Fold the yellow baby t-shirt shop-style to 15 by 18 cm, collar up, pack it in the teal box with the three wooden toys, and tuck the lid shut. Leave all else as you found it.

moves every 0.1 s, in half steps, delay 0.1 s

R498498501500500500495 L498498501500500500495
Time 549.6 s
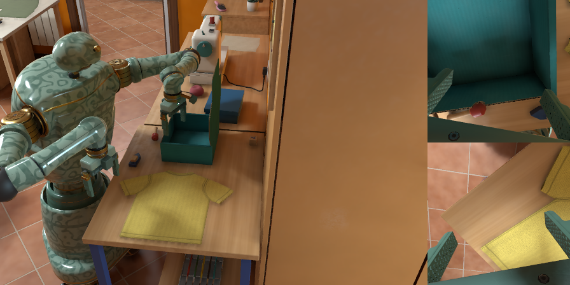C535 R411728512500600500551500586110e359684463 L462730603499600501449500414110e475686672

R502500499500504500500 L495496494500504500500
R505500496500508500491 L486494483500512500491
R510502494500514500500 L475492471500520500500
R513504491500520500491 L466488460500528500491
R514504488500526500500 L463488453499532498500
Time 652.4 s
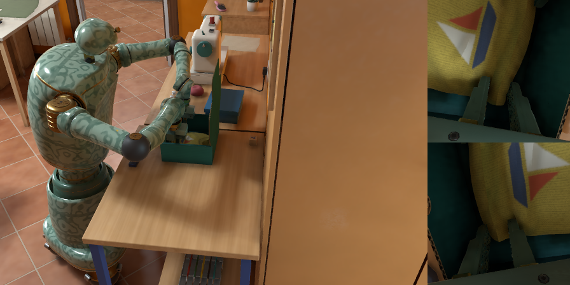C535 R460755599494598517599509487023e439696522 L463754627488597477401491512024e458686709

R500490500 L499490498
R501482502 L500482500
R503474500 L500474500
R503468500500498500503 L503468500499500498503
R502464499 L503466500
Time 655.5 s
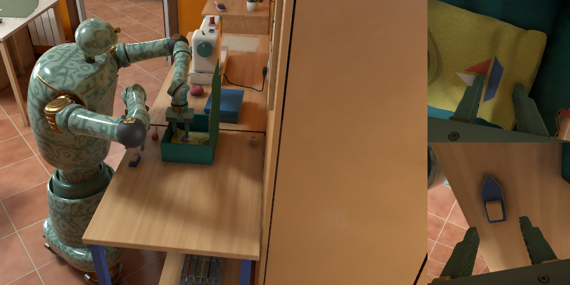C535 R424744582492598481599505487051e438682522 L467750613500600500401500513036e463675682

hold
L497498500500500500500
hold
L500500500
L500502500
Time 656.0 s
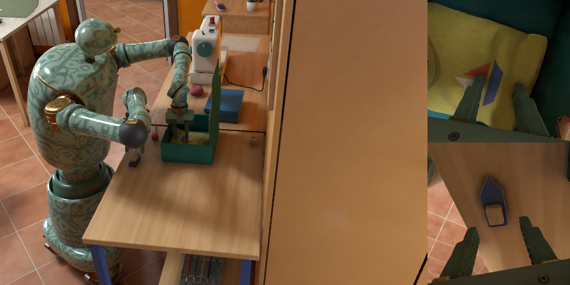C535 R424745582492598480599505486051e438683522 L467750613500600500401500513036e463675682

L500504500
L498506501
L498508501
L500508500
L499508498
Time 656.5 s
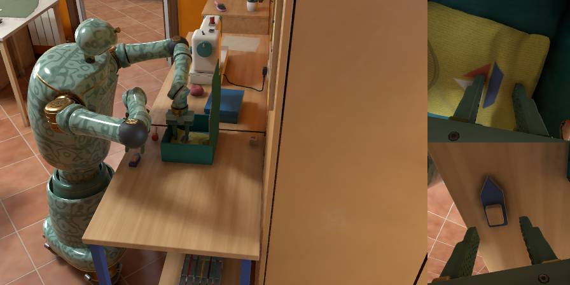C535 R424745582492598480599505486051e438683522 L467752613500600500401500513036e463677682

L497508500
L498508501
L500508500
L500508500
L498510501
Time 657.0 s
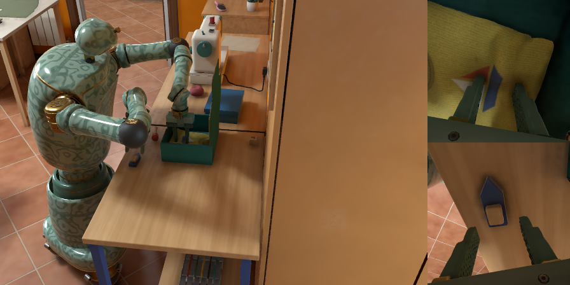C535 R424745582492598480599505486051e438683522 L467754613500600500401500513036e463678682

L498510501
hold
L500498500
hold
hold
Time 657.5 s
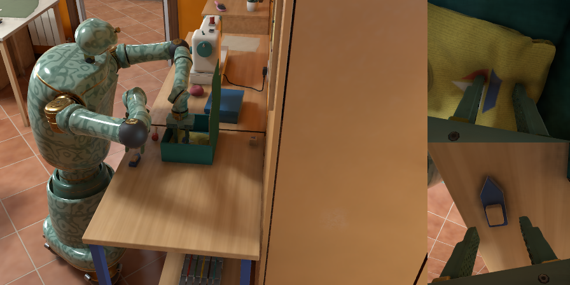C535 R424745582492598480599505486051e438683522 L467756613500600500401500513036e463679682

L498500501
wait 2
L500500500
L503500500
L504500499
L504500499
L506500500
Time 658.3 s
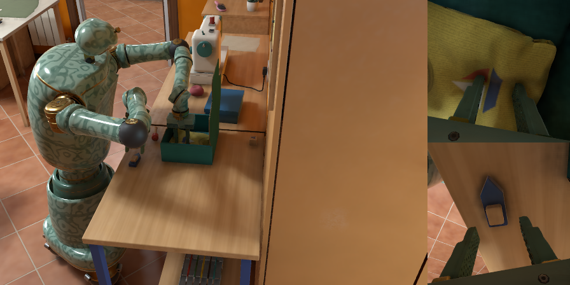C535 R424745582492598480599505486051e438683522 L468756613500600500401500513036e463679682

L507500499
hold
L503500500
hold
hold
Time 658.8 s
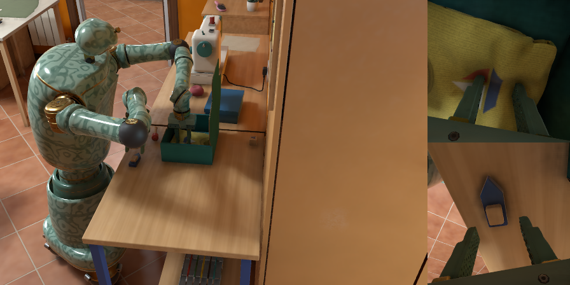C535 R424745582492598480599505486051e438683522 L469756613500600500401500513036e463680682

hold
L500494500
L500486500
L499480498
L499476498
L497480500
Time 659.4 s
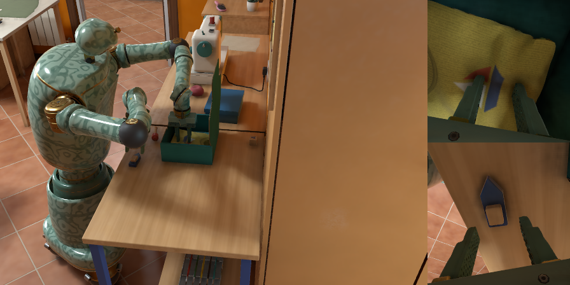C535 R424745582492598480599505486051e438683522 L469753612500600500401500513036e463677682

L498486501
L500492500
hold
hold
hold
